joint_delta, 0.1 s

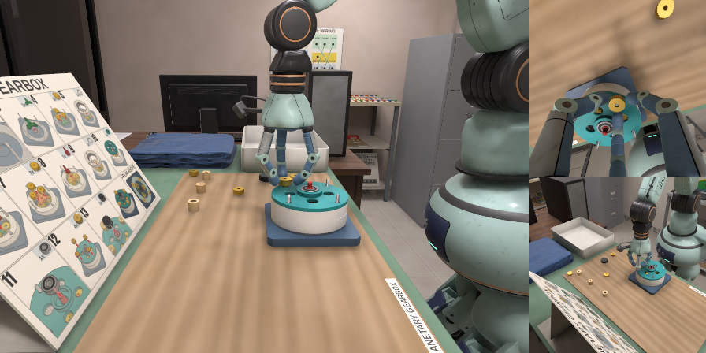R joints -18 14 122 -4 36 153, 362 125 92, 0 0 -100, -66 -75 0, 30, tips 0 -23 146, 20 11 146, -20 12 146. Torso joints 270. Base. Camera 286 726 288, 18 -93 -31, -98 -19 1

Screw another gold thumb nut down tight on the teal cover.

R499486496502519499505t500497500i503502500m498501500 B500500500
